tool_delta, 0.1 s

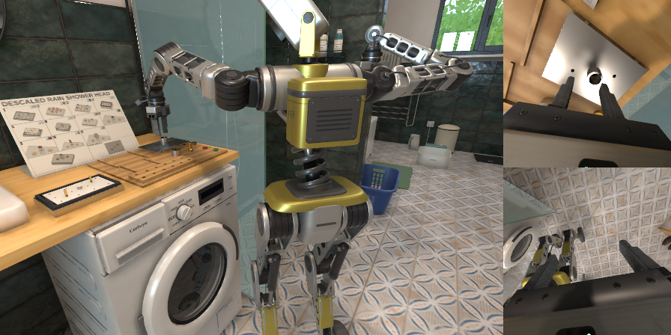R 443 128 1056, 0 100 0, 98 0 18, 110. L -416 286 1181, 0 100 0, 27 0 96, 45. Base. Camera 1257, -1 37 93, 100 2 0

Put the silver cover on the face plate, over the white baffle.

R499500500500500501500 L507481499500500496500 B500500482
